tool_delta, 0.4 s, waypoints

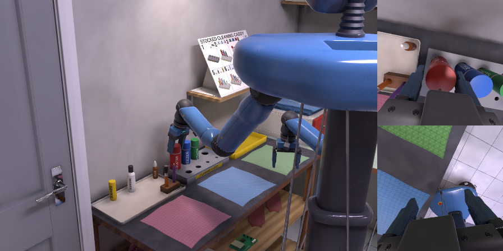R 447 846 1693, 0 100 0, 99 0 -11, 94. L -60 798 1769, -20 97 16, 64 0 76, 61. Base. Camera 938, 0 36 93, 100 0 0

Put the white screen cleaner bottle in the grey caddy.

R500500500 L505500475500500500500 B500500500
